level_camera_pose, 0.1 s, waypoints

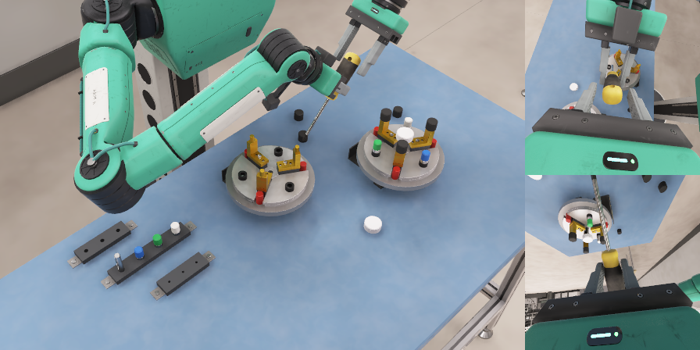R 145 828 979, 53 71 46, -66 0 75, 31. L 173 791 1004, -50 75 -44, -66 0 75, 56. Base. Camera 1116, 0 75 66, 100 0 0
R536707495553571546434500575031 L543698501450575456434500575056 B500500500

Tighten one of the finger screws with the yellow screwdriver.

R536707495553571546434500575000 L541701499451575456434500575056 B500499500
